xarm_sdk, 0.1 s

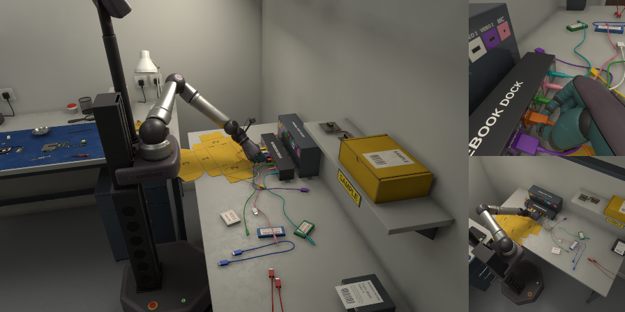R 572 71 885, 65 1 -76, 5 -100 3, 1, tips 15 36 123, 16 59 126, 7 45 63, -10 43 56, -22 42 51. Base. Camera 201 -1341 1819, 13 84 -53, 98 -17 -4
arm.set_servo_cartesian([572.4, 71.1, 885.3, 178.1, -40.7, 4.2])
arm.set_gripper_position(11)
arm.move_thumb(14.8, 35.6, 123.4)
arm.move_index(15.6, 58.6, 126.0)
arm.move_middle(6.8, 44.9, 62.8)
arm.move_ring(-9.8, 43.3, 55.9)
arm.move_little(-22.0, 41.5, 51.0)
base.move(0.0, 0.0, 0.0)

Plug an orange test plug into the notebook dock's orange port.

arm.set_servo_cartesian([577.2, 73.1, 882.6, 177.8, -46.5, 4.9])
arm.set_gripper_position(0)
arm.move_thumb(21.7, 67.6, 107.3)
arm.move_index(22.7, 24.0, 107.8)
arm.move_middle(6.8, 44.9, 62.7)
arm.move_ring(-9.9, 43.5, 55.6)
arm.move_little(-21.7, 41.5, 51.0)
